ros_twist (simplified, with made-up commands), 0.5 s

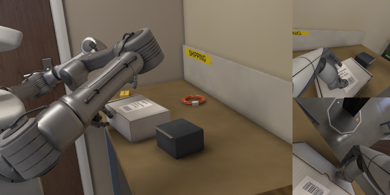R 466 144 46, 82 3 -57, -57 8 -82, 5, tips 16 36 134, 17 66 136, 7 47 80, -11 43 71. L 559 134 158, -29 -59 -76, -89 45 -1, 31, tips 13 -18 134, 16 -83 135, 6 -47 80, -11 -44 71. Base. Camera -45 -881 506, 53 78 -32, 81 -59 -9

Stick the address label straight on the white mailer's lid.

right_twist: {linear: {x: 0.070, y: -0.009, z: -0.001}, angular: {x: 0.00, y: 0.00, z: 0.00}}
right_gripper: {position: 0.005}
right_thumb: {thumb_x: 0.000, thumb_y: 0.000, thumb_z: 0.000}
right_index: {index_x: 0.000, index_y: 0.000, index_z: 0.000}
right_middle: {middle_x: 0.000, middle_y: 0.000, middle_z: 0.000}
right_ring: {ring_x: 0.000, ring_y: 0.000, ring_z: 0.000}
left_twist: {linear: {x: 0.050, y: 0.111, z: 0.081}, angular: {x: 0.00, y: 0.00, z: 0.00}}
left_gripper: {position: 0.031}
left_thumb: {thumb_x: 0.000, thumb_y: 0.000, thumb_z: 0.000}
left_index: {index_x: 0.000, index_y: 0.000, index_z: 0.000}
left_middle: {middle_x: 0.000, middle_y: 0.000, middle_z: 0.000}
left_ring: {ring_x: 0.000, ring_y: 0.000, ring_z: 0.000}
cmd_vel: {linear: {x: 0.000, y: 0.000}, angular: {z: 0.000}}
